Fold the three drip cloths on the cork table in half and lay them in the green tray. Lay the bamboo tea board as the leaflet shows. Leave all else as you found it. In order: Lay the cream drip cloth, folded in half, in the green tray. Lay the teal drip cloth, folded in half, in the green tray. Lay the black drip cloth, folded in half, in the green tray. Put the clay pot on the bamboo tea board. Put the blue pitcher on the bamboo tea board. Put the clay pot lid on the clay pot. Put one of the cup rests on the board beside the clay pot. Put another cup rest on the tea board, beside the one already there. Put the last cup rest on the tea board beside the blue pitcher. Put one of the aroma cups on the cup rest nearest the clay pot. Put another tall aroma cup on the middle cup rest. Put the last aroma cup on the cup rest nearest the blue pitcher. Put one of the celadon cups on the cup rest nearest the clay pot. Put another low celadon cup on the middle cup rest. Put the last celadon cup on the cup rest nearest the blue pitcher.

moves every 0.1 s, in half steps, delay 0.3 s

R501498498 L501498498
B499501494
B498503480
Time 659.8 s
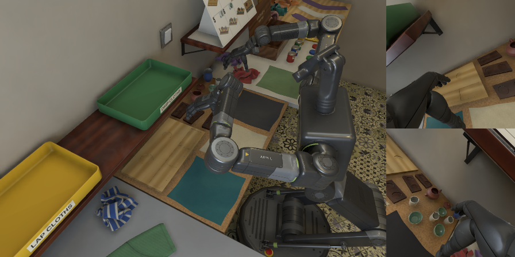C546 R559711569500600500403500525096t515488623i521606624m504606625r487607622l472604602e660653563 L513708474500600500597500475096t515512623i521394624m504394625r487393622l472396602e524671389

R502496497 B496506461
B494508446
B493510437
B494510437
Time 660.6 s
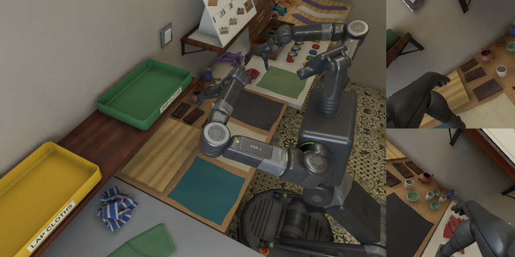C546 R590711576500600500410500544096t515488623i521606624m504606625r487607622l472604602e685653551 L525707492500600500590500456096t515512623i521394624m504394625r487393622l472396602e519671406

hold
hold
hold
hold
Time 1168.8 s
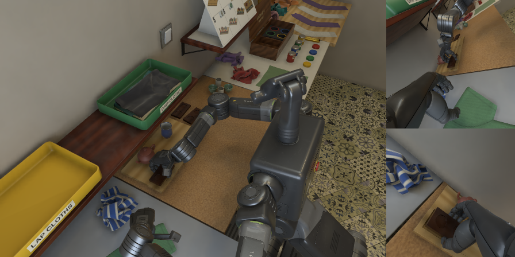C546 R468747427498600501412498547051t515515624i521581625m504581625r487581622l472577609e531703485 L466726356499599510508510401046t515484624i521423625m504422625r487422622l472420609e526673279

R502498501
R502502501
R503504500
R504506501
R503506500
R502506501
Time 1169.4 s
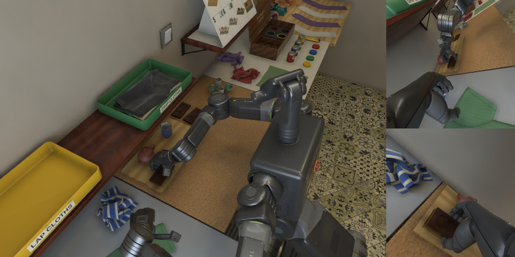C546 R468747427499600501412498547051t515515624i521581625m504581625r487581622l472577609e531703485 L466726356499599510508510401046t515484624i521423625m504422625r487422622l472420609e526673279

hold
R502500501
hold
hold
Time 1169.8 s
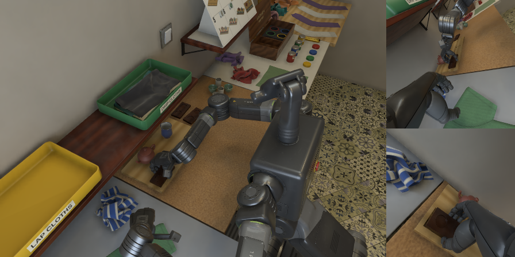C546 R468749427499600501412498547051t515515624i521581625m504581625r487581622l472577609e531704485 L466726356499599510508510401046t515484624i521423625m504422625r487422622l472420609e526673279

R503500500
hold
R501500498
hold
R502500497
hold
Rt502517498i500490500m500495500r500497499
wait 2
R501498498
R501496498500500500500
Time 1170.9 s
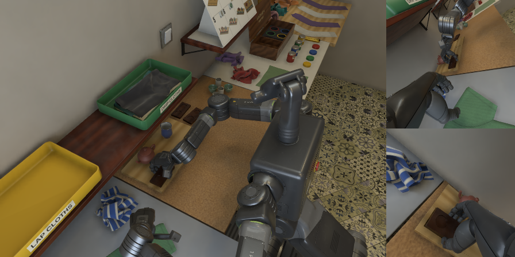C546 R468749427499600501412498547051t514515624i521581625m504581625r487581622l472577609e531704484 L466726356499599510508510401046t515484624i521423625m504422625r487422622l472420609e526673280

R501496498500502500500
hold
R503498500
R503500500500502500500
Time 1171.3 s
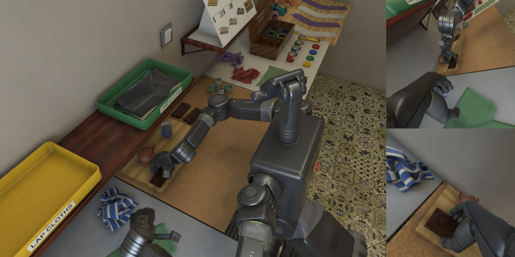C546 R468749427499600501412499547051t515515624i521581626m504581626r487581621l472577609e531704484 L466726356499599510508510401046t515484624i521423625m504422625r487422622l472420609e526674279

hold
hold
Rt501513498i500492499m500496499r500498500
Rt500504500i500497500m500499500r500499500
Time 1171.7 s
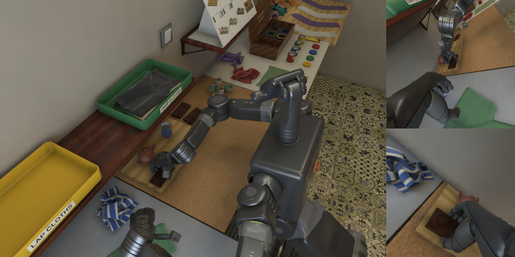C546 R468749427499600501412499548051t515515624i521581626m504581626r487581621l472577609e531704483 L466726356499599510508510401046t515484624i521423625m504422625r487422622l472420609e526673279

Rt500499500i500501500m500501500r500501500l500501500
Rt500499500i500501500m500501500l500502500
Rt500498500i500502500m500502500r500502500l500503500
Rt500498500i500502500m500502500r500503500l500503500
Rt500497500i500503500m500504500r500503500l500503500
R502498501t500494500i500503500m500505500r500503500l501505500
Rt501493500i500501500m500503500l501505500
hold
